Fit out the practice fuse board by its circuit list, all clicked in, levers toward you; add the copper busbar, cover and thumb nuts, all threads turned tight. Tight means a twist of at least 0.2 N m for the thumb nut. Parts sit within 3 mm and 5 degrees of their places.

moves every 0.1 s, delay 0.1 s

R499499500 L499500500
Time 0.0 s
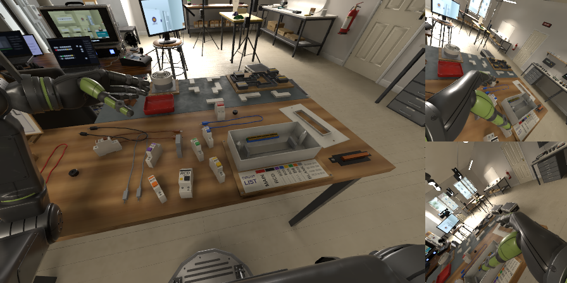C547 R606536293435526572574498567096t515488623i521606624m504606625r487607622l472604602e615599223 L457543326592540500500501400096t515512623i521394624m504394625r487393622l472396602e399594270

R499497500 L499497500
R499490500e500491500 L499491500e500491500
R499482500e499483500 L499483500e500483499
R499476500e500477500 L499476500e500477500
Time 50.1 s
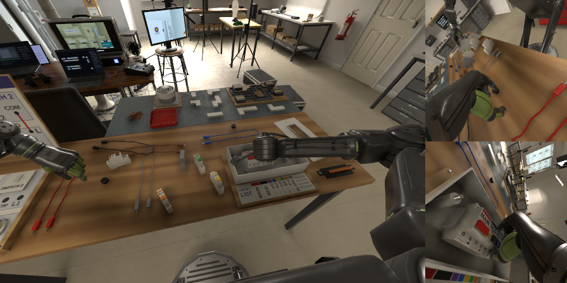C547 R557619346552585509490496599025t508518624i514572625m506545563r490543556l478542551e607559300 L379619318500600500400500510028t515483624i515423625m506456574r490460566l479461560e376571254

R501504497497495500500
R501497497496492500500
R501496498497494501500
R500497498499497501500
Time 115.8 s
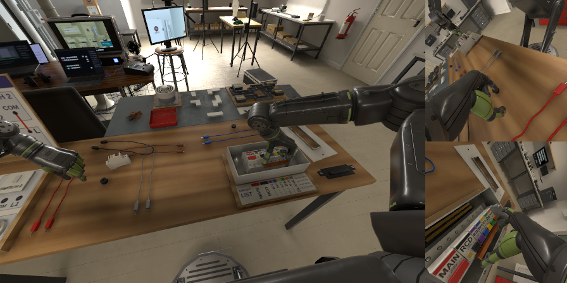C547 R563614335507596472594503534096t518494624i526638603m504594627r490540566l479539560e597536306 L379619317500600500400500510028t515483624i515423625m506456574r490460566l479461560e376571252

Rt500498500m500495499
Rm500497499
Rt500501500
Rt501508500
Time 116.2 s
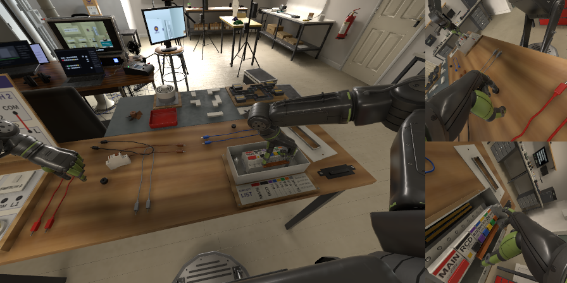C547 R563614335507596472594503534096t518493625i526638603m504588625r490540566l479539560e597536306 L379619317500600500400500510028t515483624i515423625m506456574r490460566l479461560e376571252

Rt501513500
Rt501511500
hold
R503501500500499500500
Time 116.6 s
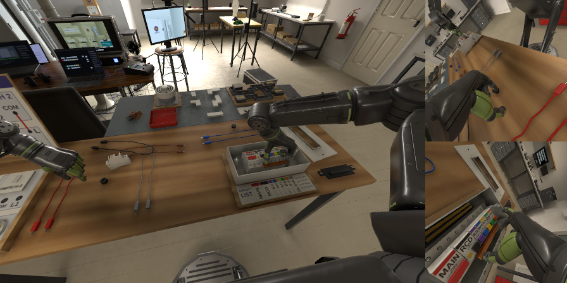C547 R563614335507596472594503534092t519506625i526638603m504588625r490540566l479539560e597536306 L379619317500600500400500509028t515483624i515423625m506456574r490460566l479461560e376571252

R504502501500498501500
R504504500
R503505500500499500500
R502506500
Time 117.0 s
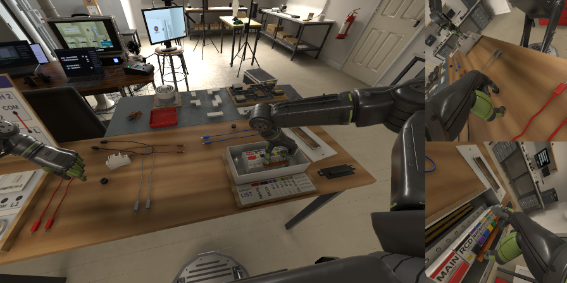C547 R564615335507596472593504536090t520508625i526638603m504588625r490540566l479539560e597537305 L379619317500600500400500509028t515483624i515423625m506456574r490460566l479461560e376571252

R501506500t500499500
R501508499t499496500m502501501
R501510498m503502501
R501512498t499497500m504503502
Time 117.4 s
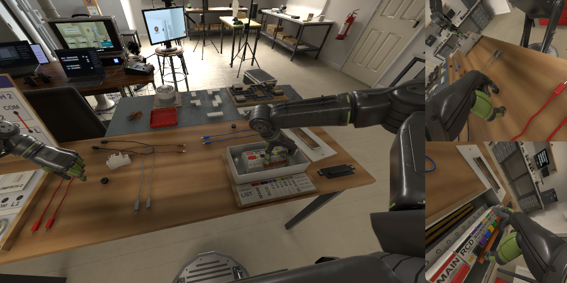C547 R564616336507596473593503536091t518506625i526638603m503587625r490540566l479539560e598538306 L379619317500600500400500509028t515483624i515423625m506456574r490460566l479461560e377571253

R500514498t500499501m505504502
R500515497t502501501m506504502
Rm507504502
hold
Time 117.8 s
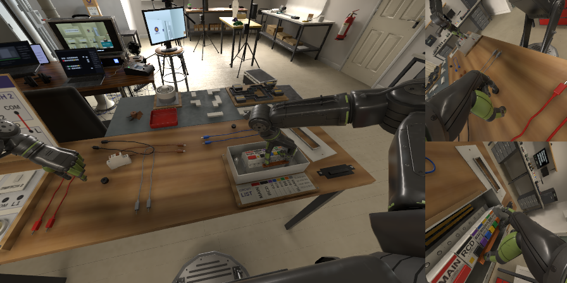C547 R564616337507596473593503535092t516506625i526638603m504588625r490540566l479539560e597538307 L379619318500600500400500510028t515483624i515423625m506456574r490460566l479461560e377571254

hold
R501502497t502501500m499500501
R502487498t500501500m499500500e504492496
R509468505501499501500t499497500i500502499m498502500e508483491
R517455513503500501500t498488498i499490510m500505500e511479487
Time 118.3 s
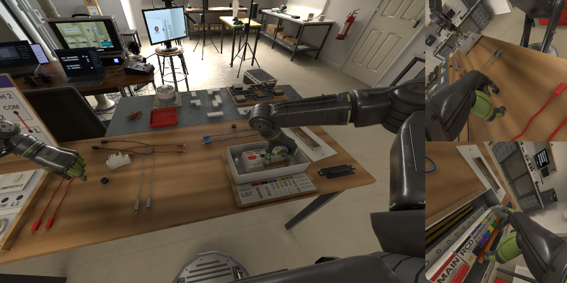C547 R564615336507596472593503536091t518507626i526638603m506589625r490540566l479539560e598537306 L379619317500600500400500509028t515483624i515423625m506456574r490460566l479461560e377571253

R528466525504500501500t499493498i499481515m501502500
R539483535506500502500t499498499i499469519m501499500
R545495542507500502500t499504500i499472513
R546499544507501502500i500478506
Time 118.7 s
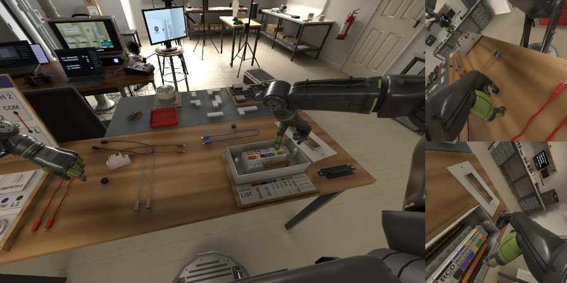C547 R575601347505597477593503536089t516500624i524617619m506591625r490540566l479539560e604532300 L379619317500600500400500509028t515483624i515423625m506456574r490460566l479461560e376571252

R545501543507501502500t500503500e504505498
R545500543508500501500t500502500i500490499e501504500
R544499542508500501500e498506503
R544501542508501501500e494509507
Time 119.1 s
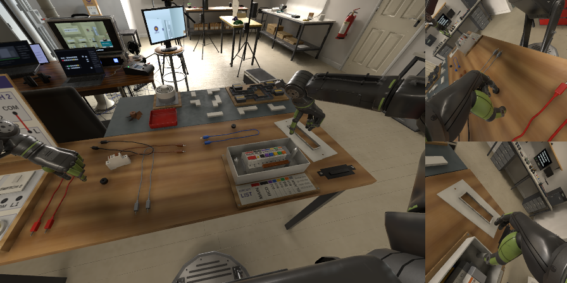C547 R594601366502599487593503536073t515504624i524593625m506590625r490540566l479539560e606534297 L379619317500600500400500510028t515483624i515423625m506456574r490460566l479461560e376571252

R543506542508501501500e489512512
R540514539508500501500e486517516
R528527527506500501500
R515536515
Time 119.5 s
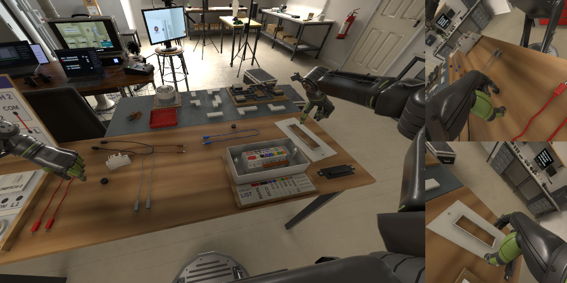C547 R612604384500600496594501535070t515504624i524590625m506590625r490540566l479539560e603539302 L379619317500600500400500509028t515483624i515423625m506456574r490460566l479461560e376571252

R505534505502500500500
R501524500
R500512499
hold
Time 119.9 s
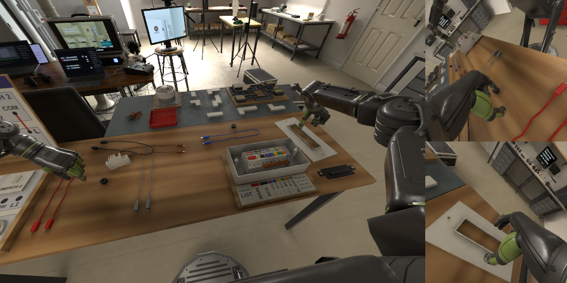C547 R617617388500600499594501535070t515504624i524590625m506590625r490540566l479539560e600547305 L379619317500600500400500510028t515483624i515423625m506456574r490460566l479461560e376571252

hold
R499499499
hold
hold
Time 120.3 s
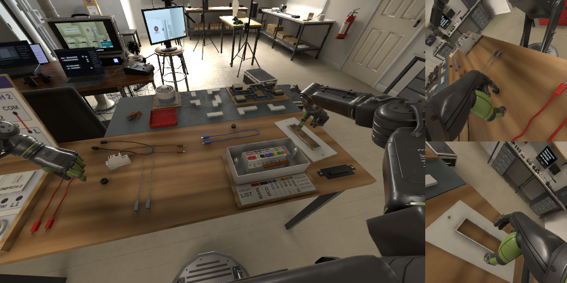C547 R617618388500600499594500535070t515504624i524590625m506590625r490540566l479539560e599548305 L379619317500600500400500509028t515483624i515423625m506456574r490460566l479461560e376571252

hold
R499498498
hold
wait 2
R504509500t500505500i500494500m500495500
